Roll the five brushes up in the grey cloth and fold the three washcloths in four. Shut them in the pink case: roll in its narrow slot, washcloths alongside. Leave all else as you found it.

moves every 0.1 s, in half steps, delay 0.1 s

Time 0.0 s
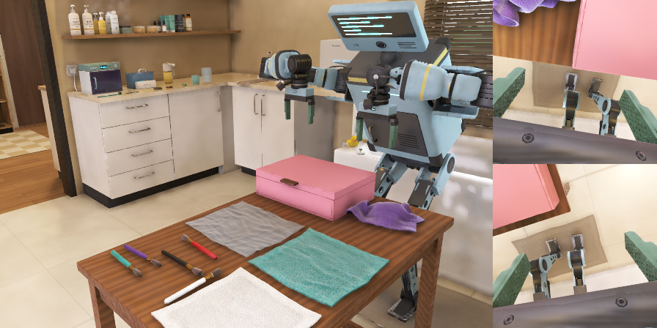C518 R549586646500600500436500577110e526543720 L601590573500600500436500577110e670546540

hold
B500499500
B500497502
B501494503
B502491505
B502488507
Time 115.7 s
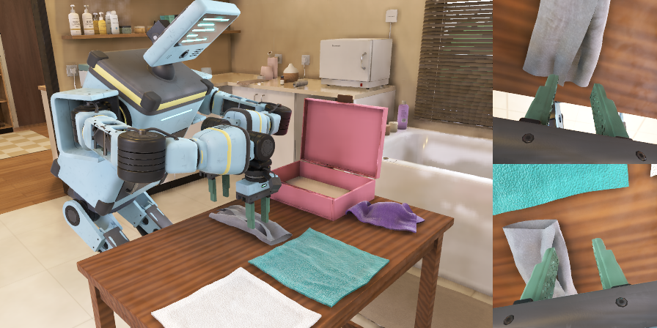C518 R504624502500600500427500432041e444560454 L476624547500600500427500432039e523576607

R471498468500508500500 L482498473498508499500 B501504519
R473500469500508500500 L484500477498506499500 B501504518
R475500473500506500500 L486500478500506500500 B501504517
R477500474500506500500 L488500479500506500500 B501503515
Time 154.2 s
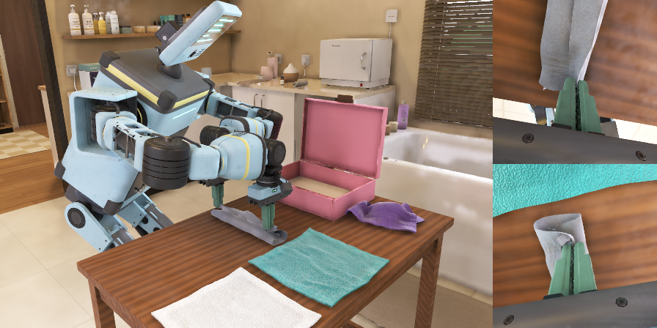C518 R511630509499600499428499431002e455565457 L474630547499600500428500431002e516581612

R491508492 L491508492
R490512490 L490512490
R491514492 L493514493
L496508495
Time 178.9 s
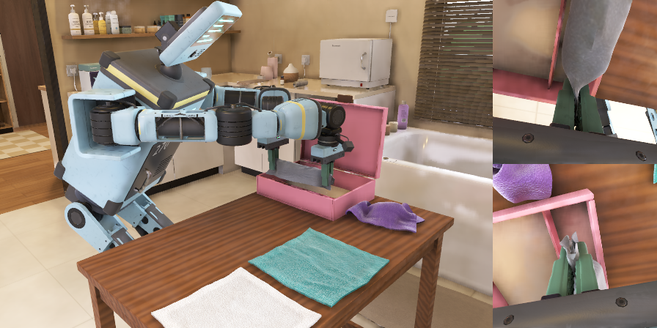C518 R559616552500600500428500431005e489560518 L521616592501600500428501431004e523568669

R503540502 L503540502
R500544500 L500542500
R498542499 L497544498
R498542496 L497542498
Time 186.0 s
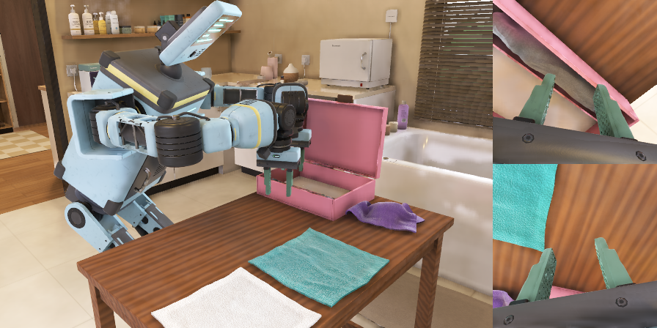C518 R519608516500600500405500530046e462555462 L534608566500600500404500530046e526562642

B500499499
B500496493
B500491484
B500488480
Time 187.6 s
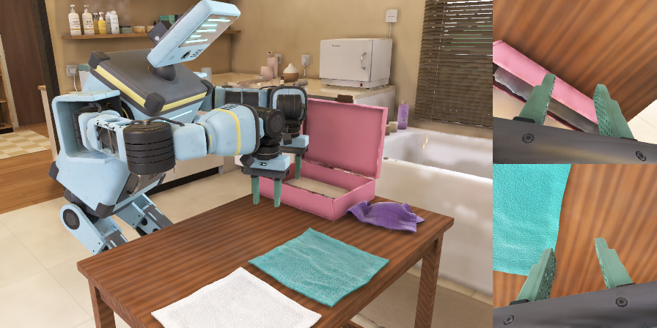C518 R509608498500600500408500538046e448555451 L529608547500600500407500538046e528562624

B501491485
B501491484
B500491484
B500490484
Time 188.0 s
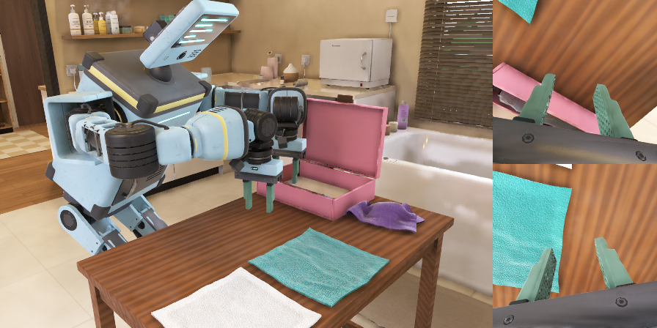C518 R504608490500600500409500542046e441555445 L526608538500600500409500542046e529562614

B500489483
B500489482
B500489482
B501490482
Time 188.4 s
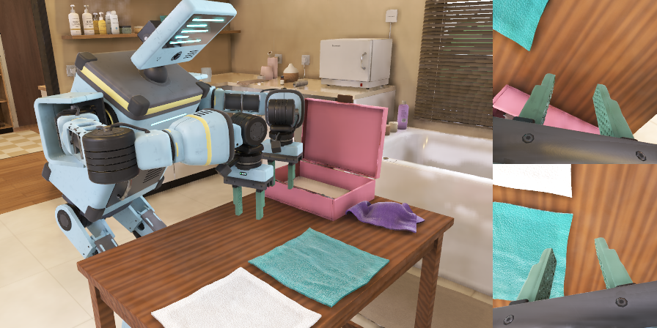C518 R497608481500600500412500547046e432555439 L522608528500600500412500547046e528562604

B501490482
B500489482
B500489483
B500490484
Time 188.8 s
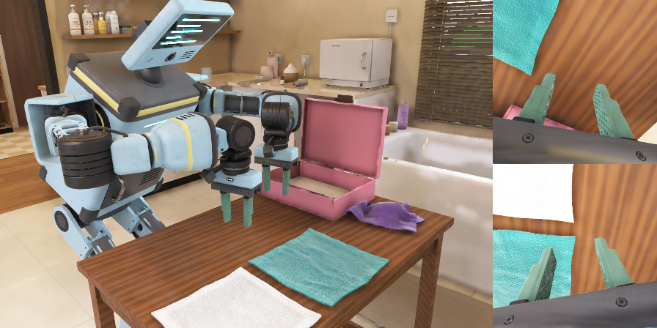C518 R490608472500600500414500552046e422555434 L517608517500600500414500551046e528562593

B500491484
B501491485
B501491486
B500492487
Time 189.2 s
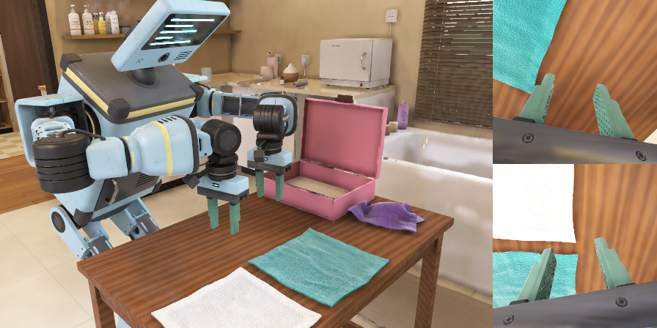C518 R483608464500600500417500556046e414555429 L512608508500600500417500555046e527562583

B500493487
B500493489
B500494490
B500495491
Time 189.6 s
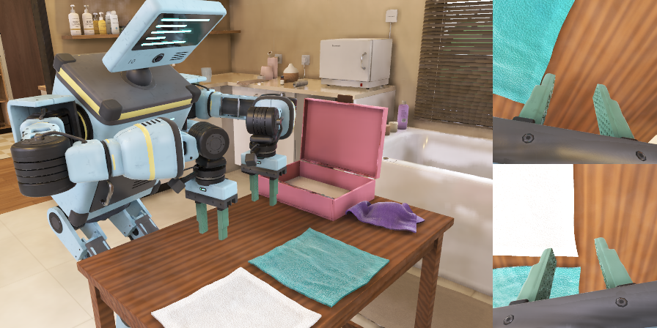C518 R477608458500600500419500559046e407555426 L508608501500600500419500558046e525562575

B500496493
B500497495
B500498496
hold
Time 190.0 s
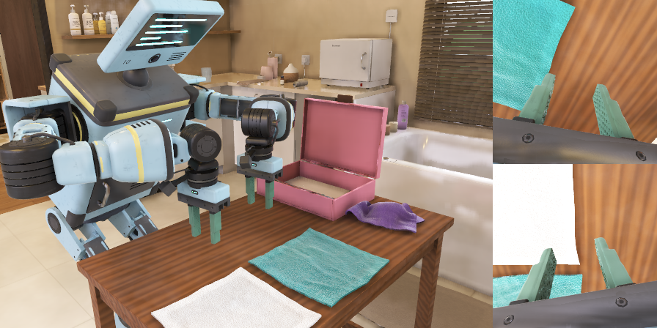C518 R474608454500600500421500561046e402555424 L505608497500600500420500560046e524562570

B500499499
hold
hold
hold
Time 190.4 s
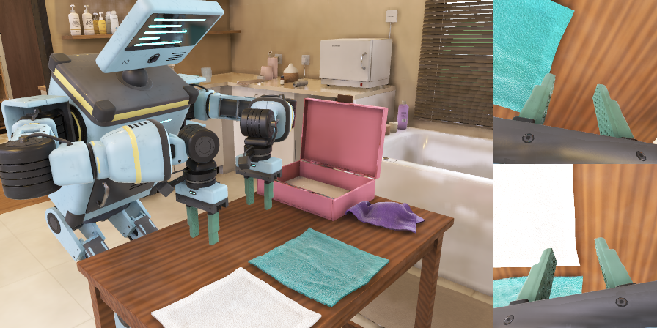C518 R473608454500600500421500561046e402555424 L505608496500600500420500561046e524562570

hold
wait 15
R520500502500502500500 L524502497500502500500
R541502504500504500500 L552502495500504500500
R563508507500506500500 L578508493500506500500
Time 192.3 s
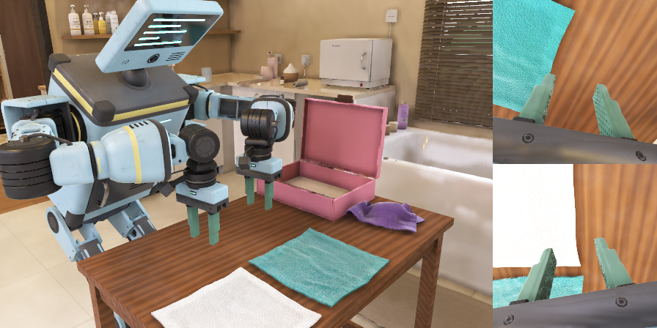C518 R475608454500600500421500561046e403555424 L506608496500600500421500561046e524562570

R576514506500508500500 L593514492500508500500
R579520506500510500500 L595520493500510500500
R578526507500508500500 L592524493500510500500
R575530508498508499500 L588528495498508499500
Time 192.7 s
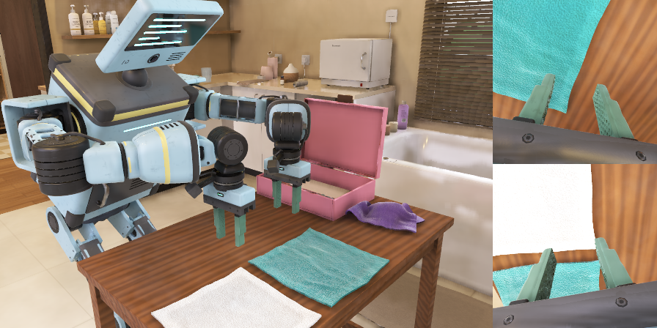C518 R490610455500600500425500566046e416556431 L525611494499600500425499566046e524563571

R573532507498508499500 L584532498498508499500
R571534506500508500500 L580536500499510497500e493504485
R569538506500508500500 L575538501499508497500
R567544505498506499500 L569542502500504500500
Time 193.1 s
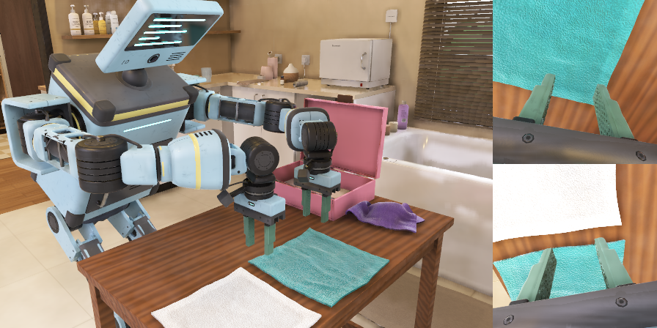C518 R507618457499600501429499571046e433561446 L545618494500600500430500571046e523565567

R564548506 L563548504500502500500
R553552505 L553552505
R535556502 L537556503
R519556501 L517554500
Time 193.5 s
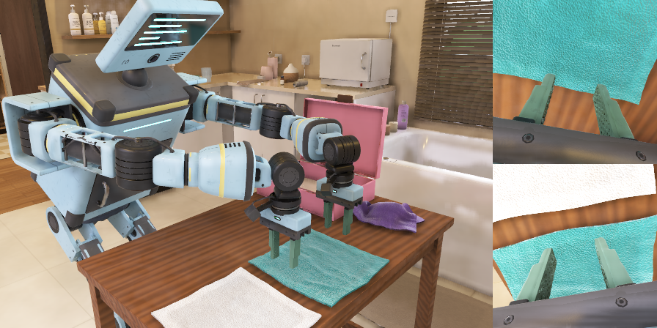C518 R519627458499600500431499572046e442565459 L557627495499600500431499572046e520568562

R507548500 L506544499
R503532499 L501530498
L500514500
hold
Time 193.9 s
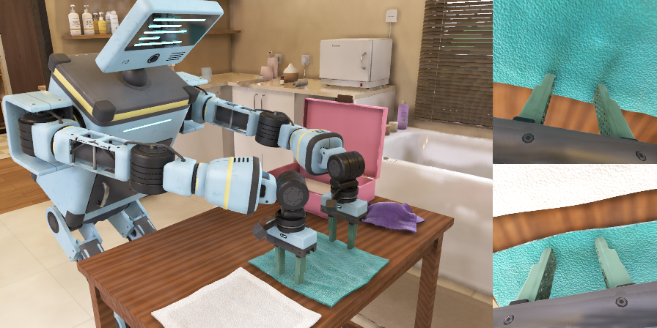C518 R521637459500600500431500572046e445571466 L559637495500600500431500572046e517573559

L500500500
hold
hold
R500502500 L500500500
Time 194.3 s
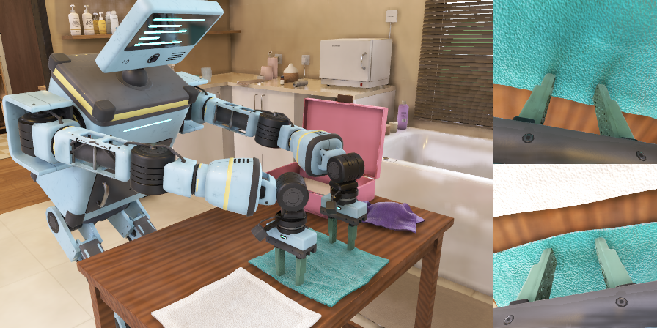C518 R521637459500600500431500572046e445571466 L559638495500600500431500572046e517573559

R500504500 L500504500
R500506500 L500506500
R500508500 L500508500
R500508500 L500506500
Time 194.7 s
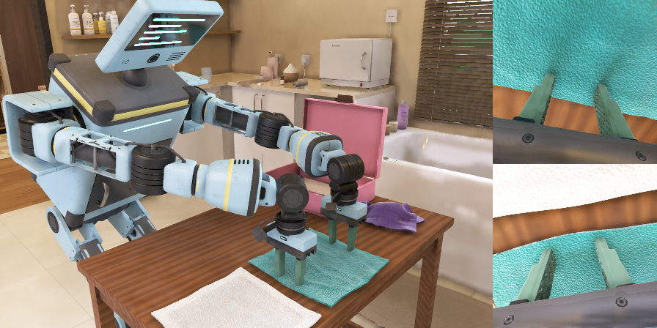C518 R521638458500600500431500572046e446571467 L559639495500600500431500572046e517574559

R500508500 L500508500
hold
L500508500
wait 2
R500506500500500500490 L500508500500500500490
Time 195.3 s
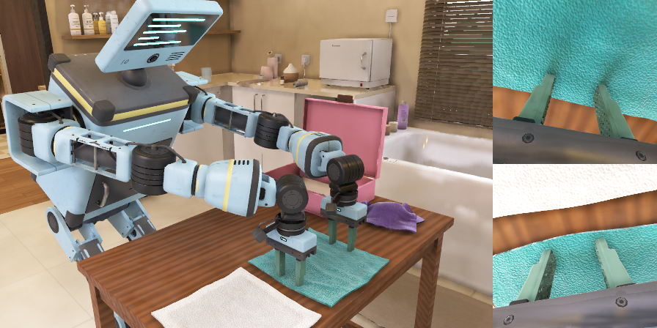C518 R521639458500600500431500572046e446572467 L559639495500600500431500572046e517574558

R500506500500500500490 L500508500500500500490
hold
R500508500
R500508500502500501490 L500508500500500500492
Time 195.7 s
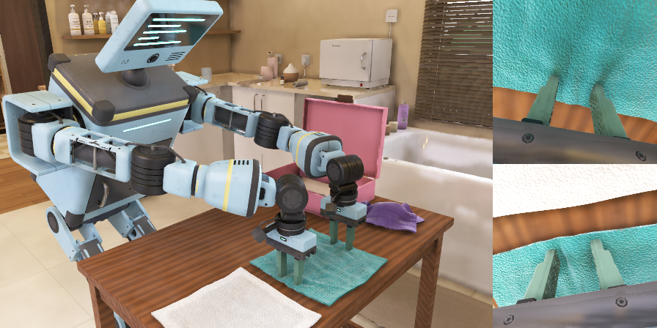C518 R521639459500600500431501572037e446572467 L559639495500600500431500572036e517574558

R500506500502500501490
R498508499500500500503
hold
R498506499500500500490 L502508501500500500490
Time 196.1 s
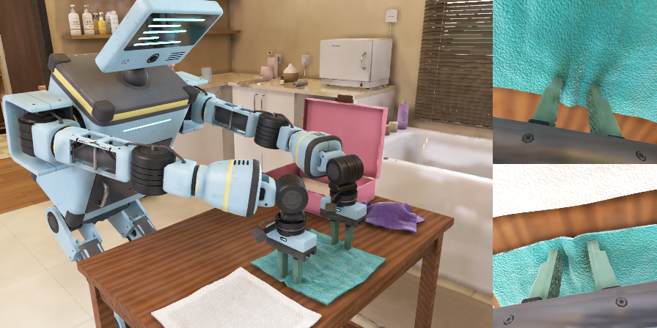C518 R521639459501600500431501572030e446572467 L559639495500600500431500572029e517574559

R498506499502500501490 L502508501500500500490
hold
R500508500 L502508501502500501503
R500508500499500502492 L502508501502500501493
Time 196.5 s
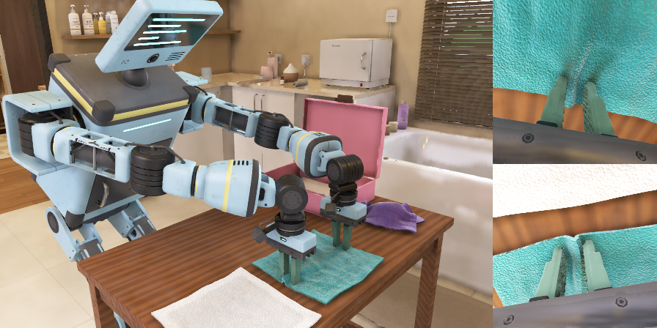C518 R521639459501600500431500572020e445572467 L559639495500600500431500572022e517574558

L500508500500500500490
R498508499500500500493
hold
L500508500500500500493
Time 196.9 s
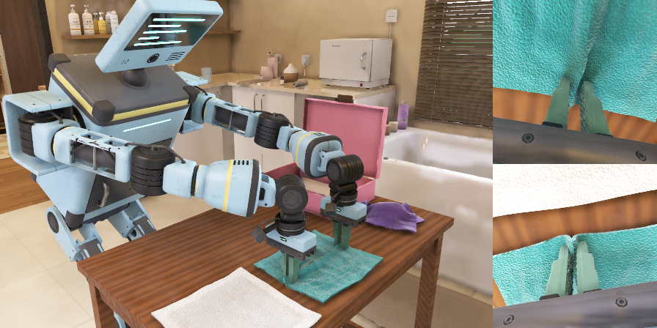C518 R521639459501600500431500572006e445572467 L559639495500600500431500572013e517574559

L502508501502500501493
R498506499
hold
hold
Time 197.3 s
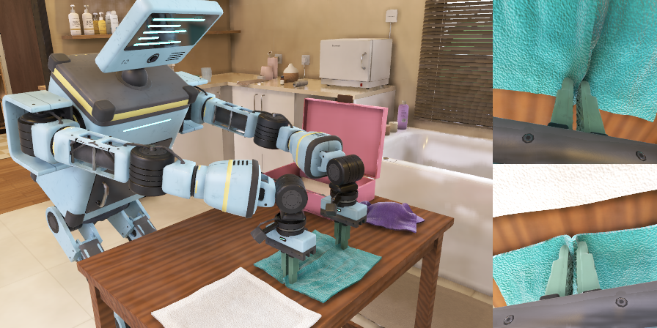C518 R521639459501600500431500572006e445572466 L559639495500600500431500572006e516574558

R499508497
hold
hold
hold
L502510501
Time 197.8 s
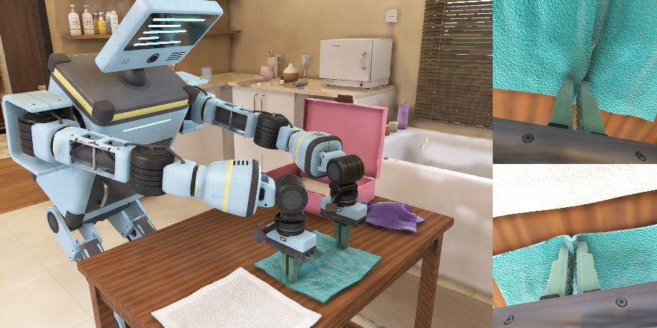C518 R521639459501600500431500572006e445572466 L559639495500600500431500572006e516574558

hold
L501508503
hold
hold
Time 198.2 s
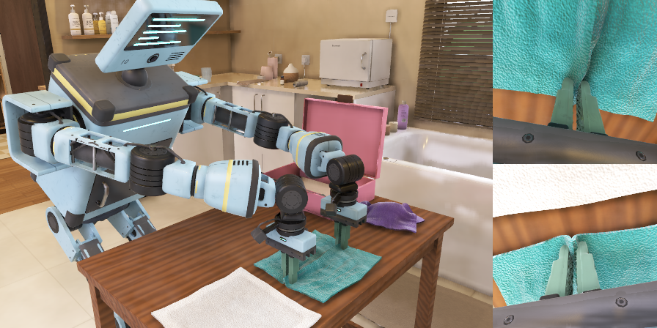C518 R521639459501600500431500572006e445572466 L559639495500600500431500572006e516574558

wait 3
L502510501
hold
hold
L501508503
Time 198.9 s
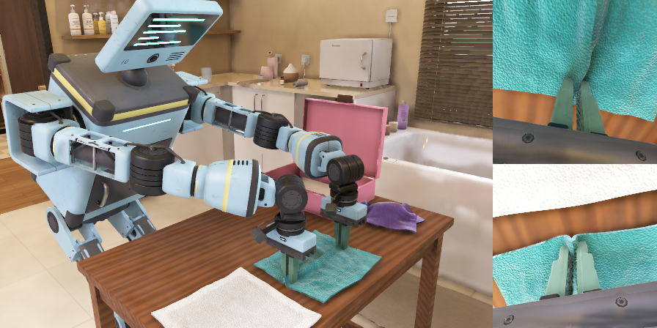C518 R521639459501600500431500572006e445572466 L559639495500600500431500572006e516574558

hold
hold
hold
hold
R498506499
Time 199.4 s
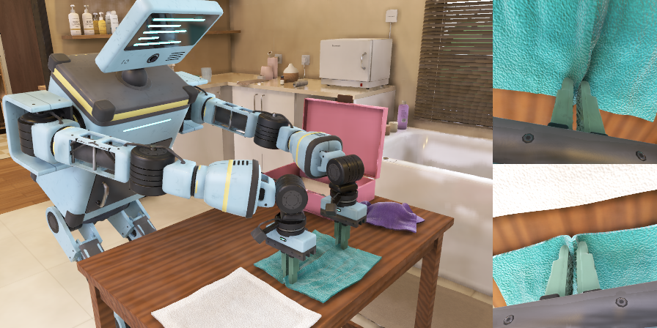C518 R521639459501600500431500572006e445572466 L559639495500600500431500572006e517574558

L502510501
R499508497
hold
L502508501
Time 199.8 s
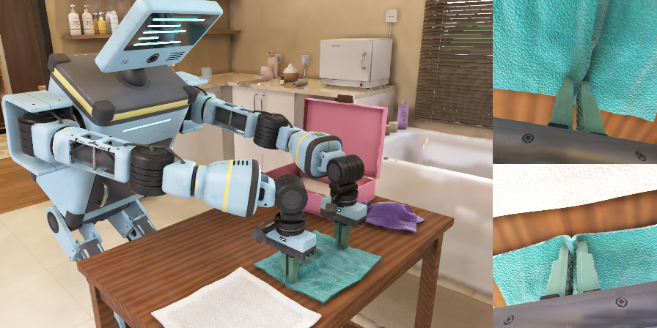C518 R521639459501600500431500572006e445572466 L559639495500600500431500572006e516574558

hold
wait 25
R499496497 L501498503
R499484497499502502500 L501486503
R499468497 L502468501497498501490
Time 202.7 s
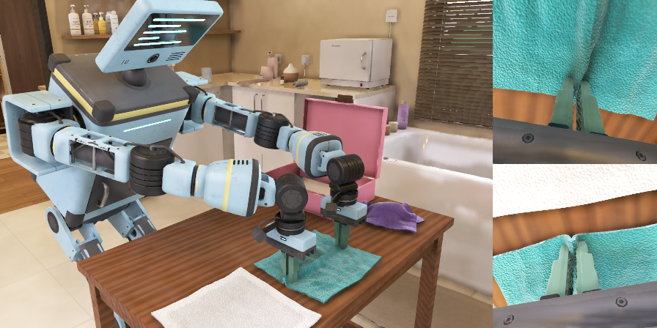C518 R521637458500600500431500572006e445571466 L559638495500600501431500572006e517573559

R500454500497500501500 L500454500497498498500
R500446500495500497500 L501448503493500495500
R499448502492500494500 L498448503492500494500
R497448501493500493500 L499448504493500493500
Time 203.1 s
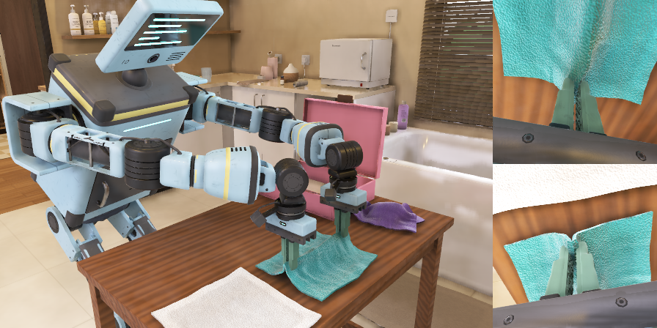C518 R521628458502600497431503572006e444567462 L559628495502600497431504572005e520570563

R498452503493500493500 L498452503495500494500
R498458503493500493500 L497456505493500493500
R497464505491500492500 L497462505490500490500
R493468507488500489500 L493468507488500489500e518488544
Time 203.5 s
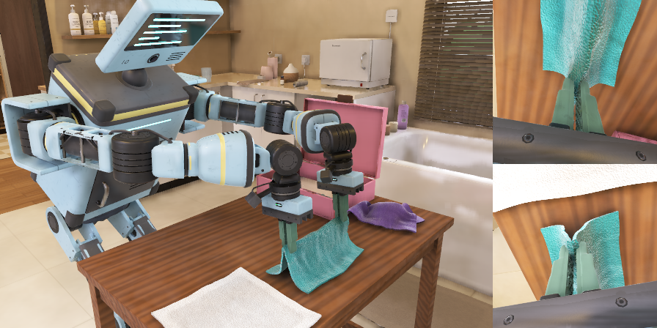C518 R521618459507599491431511572006e440560455 L558618496508599492431512571005e524567571

R492468509488500489500 L492472509488500489500e516486547
R489472509488500489500 L489474512488500489500
R489474512488500489500 L489476512486500488500
R488482514488500489500 L486480513488500489500
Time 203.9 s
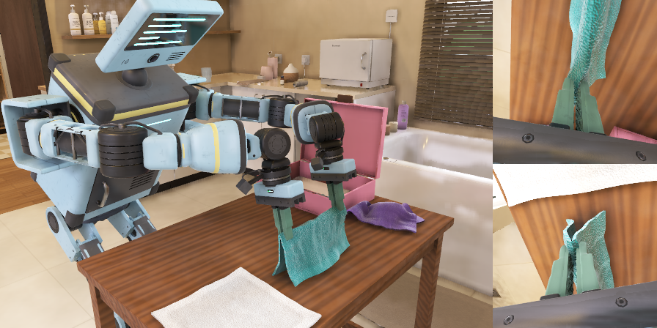C518 R519612461516597482433524570006e436556450 L556612498517597483432524570005e528564581

R489484512490500490500 L489484512490500490500
R490490510493500493500 L490490510493500493500
R493494507495500497500 L493494507493500495500
R495498504497500498500 L495498504497500498500
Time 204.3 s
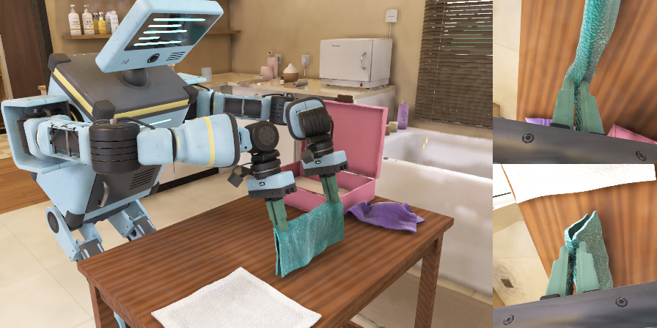C518 R516609464522594476435533568006e433553446 L554609501523594476434533568005e529564589

hold
R500500500
hold
hold
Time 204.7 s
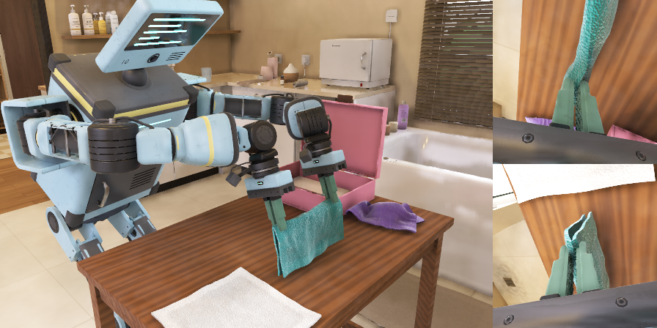C518 R516609464523594475435534568006e433552446 L554609501523594475434534567005e529564590

hold
hold
hold
hold
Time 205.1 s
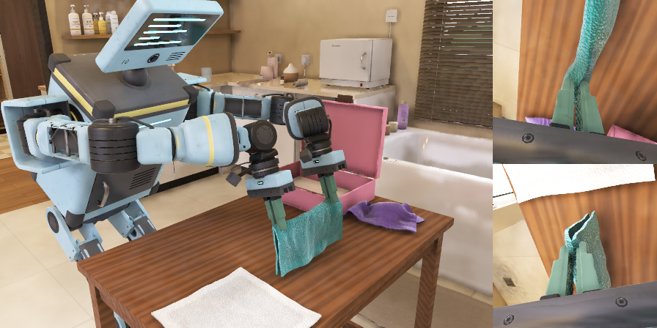C518 R516609464523594475435534568006e433552446 L554609501523594475434534567005e529564590

hold
hold
hold
hold
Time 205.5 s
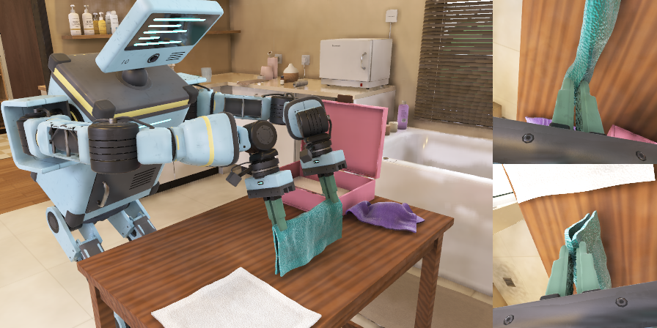C518 R516609464523594475435534568006e433552446 L554609501523594475434534567005e529564590

hold
hold
hold
hold
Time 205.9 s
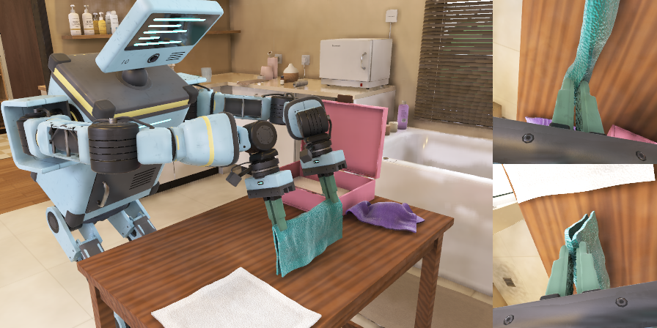C518 R516609464523594475435534568006e433552446 L554609501523594475434534567005e529564590

hold
hold
R493506507497500498500 L493506507497500498500
R485514514493500495500 L487514515495500494500
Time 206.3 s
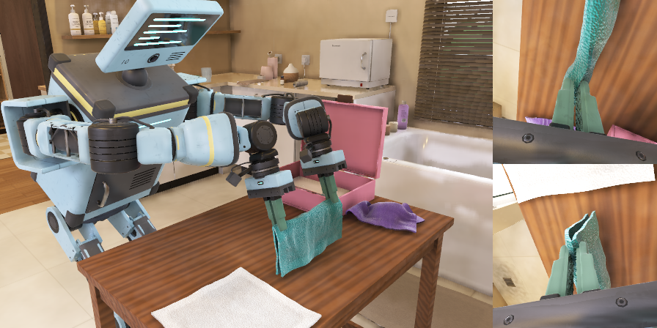C518 R516609464523594475435534568006e433552446 L554609501524594475434534567005e529564590

R480522522491500492500 L481522524491500492500
R476526527491500489500 L475528526488500489500
R472532529490500490500 L472532529488500489500
R472532529490500490500 L471534528491500492500
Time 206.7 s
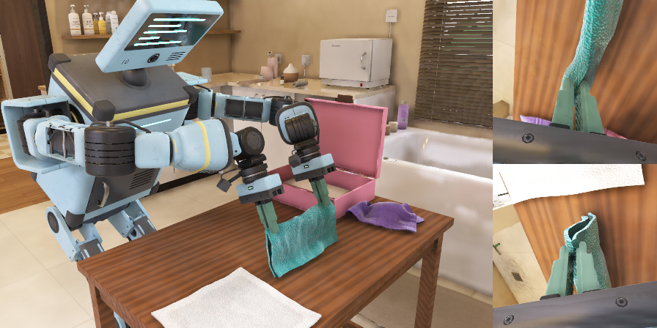C518 R511614469529590469438543566006e431553444 L549614506530590469437543564005e530568599

R473534528490500493500 L472534527493500493500
R475534526492500494500 L472534527493500493500
R473536528495500494500 L473534528492500494500
R473536528495500494500 L473536528493500495500
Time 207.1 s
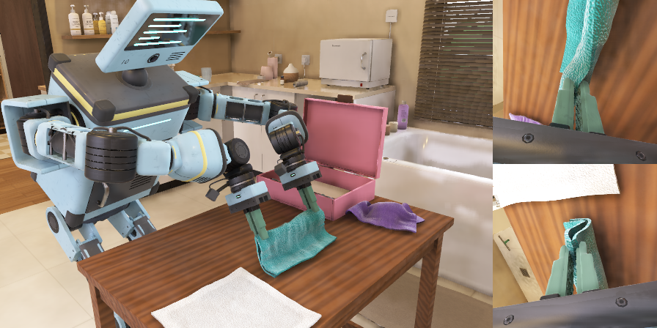C518 R506621475534586463440550562006e431556444 L543621512535586464440551562005e529572608

R473538528495500497500 L475538526495502494500e494512530
R473536528495500497500 L475538526
R473536528495500497500 L473536528497500498500
R475536526 L473536528497500498500
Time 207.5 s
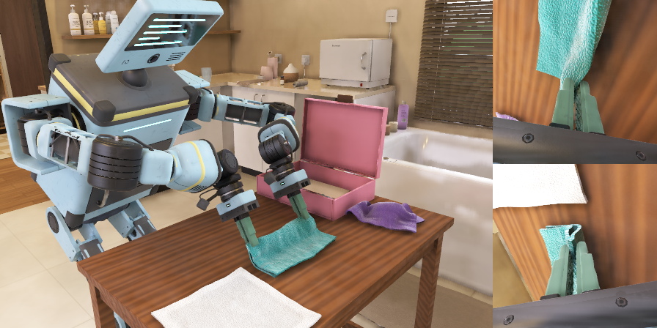C518 R500629481537584460442555561006e432561445 L537629517538584461442555560005e527576615

R476532525497500498500 L476532525497500498500
R480526522 L478526521497500498500
R482520519 L483520517
R486516513498500499500e505504506 L488514514
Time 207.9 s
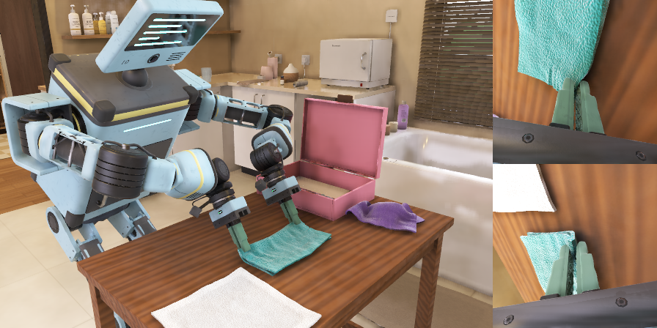C518 R495635486538582458443557560006e434565447 L532636523539582459443557559005e526579620

R493508507 L493508507
hold
R500500500 L500500500
hold
R500500500500500500510 L500500500498500499511
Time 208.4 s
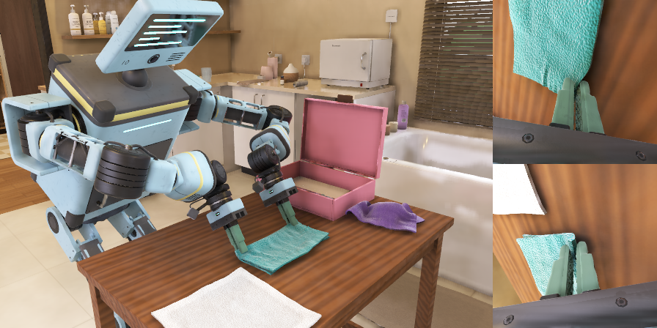C518 R493637487539582458443557559006e435566448 L531637524539582459443557559005e525580621

L500498500
R499496502 L499498502
hold
hold
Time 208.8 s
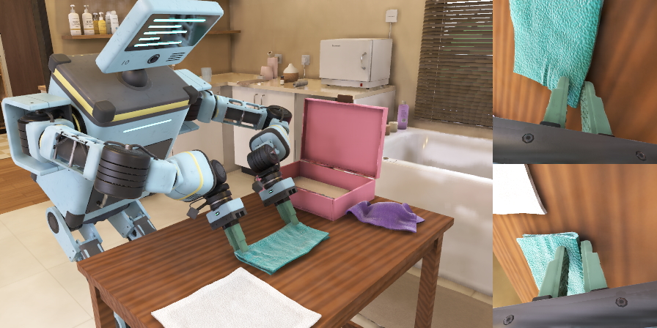C518 R493636488539582458443557559016e435566448 L531637524540582458443558559016e525580622

hold
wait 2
R492484509505500503505 L492484509505500503506
R481468516510500510514 L483466517510500510515
R476456510516500516500 L481456514516500516500
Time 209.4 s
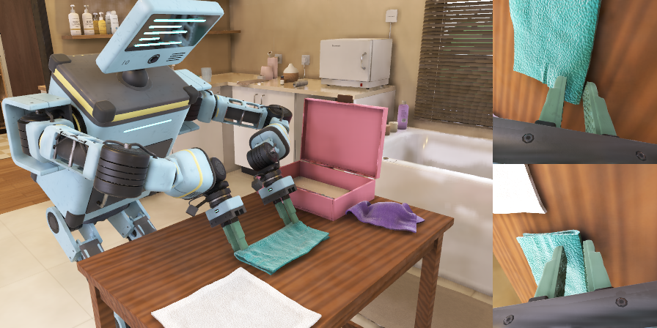C518 R492634489537584460442555561027e434565448 L530635525538583460442555560028e525580622

R475454497521500519503 L482456505521496519503
R475458487519500518500 L485462497515486520500
R474462482515500513503 L487470491509476518504
R472466481512500511500 L490476490506472519500e508488464
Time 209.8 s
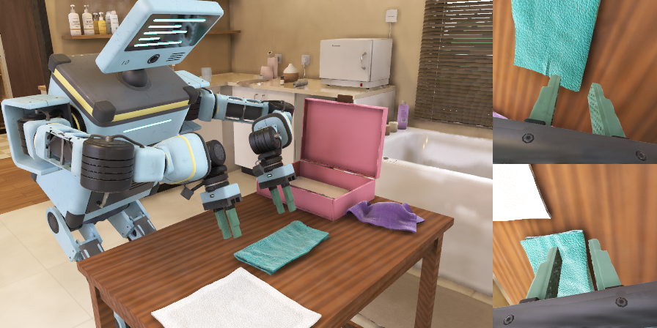C518 R487625488526592472436539567036e430560442 L526626526528592472431540561038e527574618

R471468475510500510503 L490478486505470518504e507486461
R467470470510500510500 L491480482504470515500
R464472468511500512504 L492482477504470515504
R462474464511500512500 L494486474506470516500
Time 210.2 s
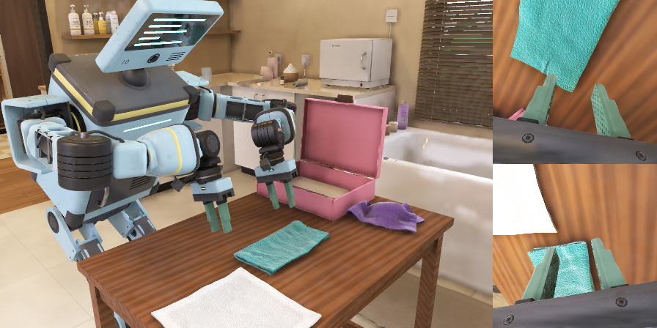C518 R480618482519596479434528569043e422556435 L524621523521596481415528545046e529572610

R460480460510502510500 L495490472506470516503
R462486459510502510500 L495492472504474515500
R465490463509500508503 L497494473503476514500
R472494471507500507500 L499498477502482511500
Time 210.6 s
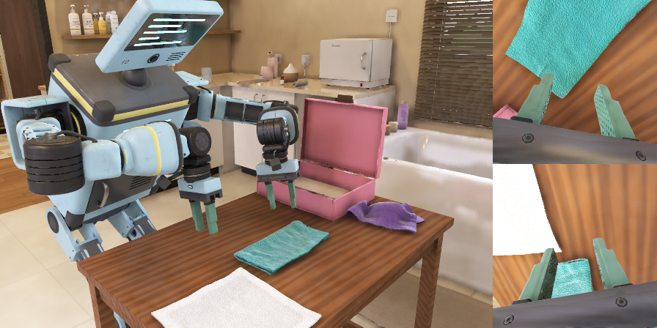C518 R472614474512598487432518571046e411555428 L523619517513598488405516526049e529572600

R479498478504500505500 L500498483503488507500
R489500488 L500500490501492503500
R496500495
Re498494499
